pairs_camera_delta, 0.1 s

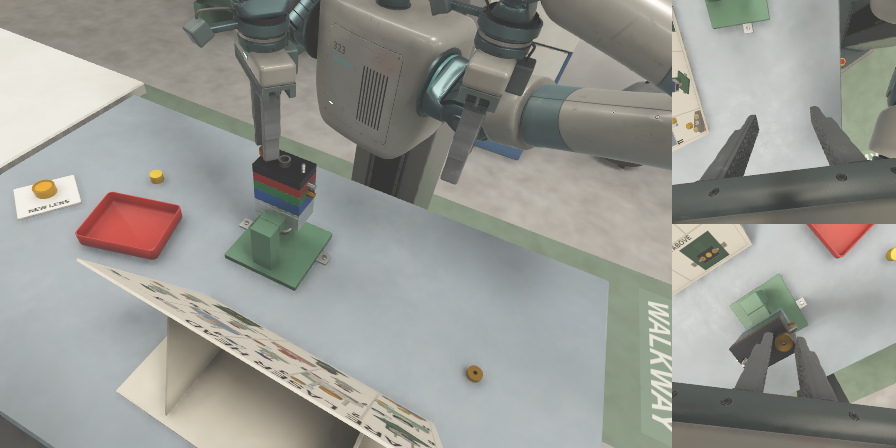R -110 -127 687, -9 68 73, -41 -69 59, 31. L 179 -96 628, -9 68 73, 44 -63 64, 72. Camera 1495, 9 -68 -73

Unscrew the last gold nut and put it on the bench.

R: position x=+0 y=+0 z=+0 rotation rx=-2.6 ry=+17.4 rz=+19.8 | L: position x=+0 y=+0 z=+0
